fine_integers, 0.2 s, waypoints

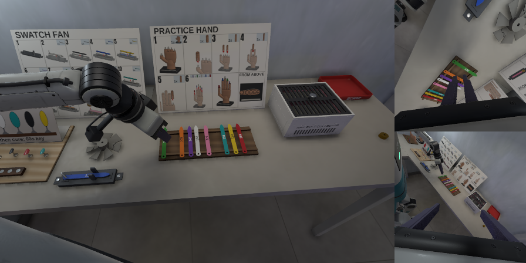R 300 -362 422, 54 55 -64, 83 -47 29, 128. L 463 226 86, 39 -14 -91, 36 93 1, 17. Base. Head 17 49. Camera 145 23 517, 63 19 -75, 29 -96 0
30001,-36203,42241,-22311,-15114,-12439,12800,46252,22564,8633,5015,26693,-886,1742,0,0,0,2994,8488

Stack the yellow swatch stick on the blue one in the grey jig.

30004,-36211,42253,-22290,-15109,-12445,12800,49348,17056,8125,2033,26891,-396,1742,-23,-7,2,2987,8485
